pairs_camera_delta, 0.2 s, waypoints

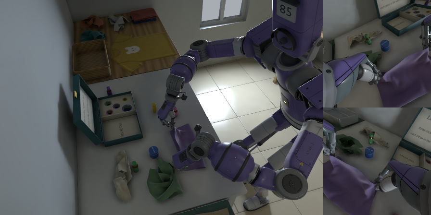R 53 89 1187, 40 72 57, -87 50 -2, 0, tips 12 45 124, 22 50 126, 2 49 125, -12 47 122. L 103 233 1047, 29 42 86, 93 -32 -16, 0, tips 15 -50 123, 23 -54 127, 4 -42 123, -12 -47 122. Base. Camera 971, -5 -69 -72

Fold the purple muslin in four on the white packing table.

R: position x=-6 y=+20 z=+19 rotation rx=+1.2 ry=+1.9 rz=-1.8 thumb thumb_x=+8 thumb_y=+34 thumb_z=-20 index index_x=-3 index_y=-24 index_z=-12 middle middle_x=+3 middle_y=-10 middle_z=-6 | L: position x=-7 y=+20 z=+18 rotation rx=+0.2 ry=+1.8 rz=-1.6 thumb thumb_x=+5 thumb_y=-32 thumb_z=-18 index index_x=-6 index_y=+27 index_z=-13 middle middle_x=+1 middle_y=+5 middle_z=-4 ring ring_x=+0 ring_y=-1 ring_z=+0 | base forward=+0 left=+0 turn_left=+0.0
